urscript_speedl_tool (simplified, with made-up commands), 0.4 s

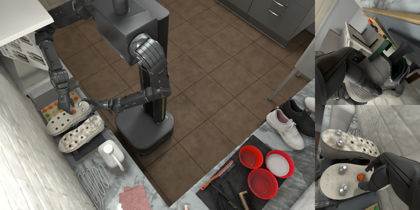R -464 1074 573, 5 100 4, -2 4 -100, 21, tips 13 16 105, 13 61 106, 6 38 56, -8 34 50, -18 34 44. L -425 1146 609, -78 -7 -62, 62 0 -79, 66, tips 13 7 104, 18 -69 106, 4 -73 106, -10 -74 103, -22 -70 92. Base. Camera 1271, 0 87 49, 100 0 0

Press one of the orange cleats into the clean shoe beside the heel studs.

right: speedl(in_tool([0.001, -0.034, 0.026, 0.00, 0.00, 0.00]), a=5)
right: rq_move(197)
right: set_thumb([0.000, 0.004, 0.000])
right: set_index([0.000, -0.003, 0.000])
right: set_middle([0.000, -0.002, 0.008])
right: set_ring([0.000, 0.000, 0.004])
right: set_little([0.003, -0.004, 0.007])
left: speedl(in_tool([0.000, -0.001, -0.001, 0.00, 0.00, 0.00]), a=5)
left: rq_move(95)
left: set_thumb([0.000, 0.000, 0.000])
left: set_index([0.000, 0.000, 0.000])
left: set_middle([0.000, 0.000, 0.000])
left: set_ring([0.000, 0.000, 0.000])
left: set_little([0.000, 0.000, 0.000])
set_base([0.000, 0.000, 0.000])
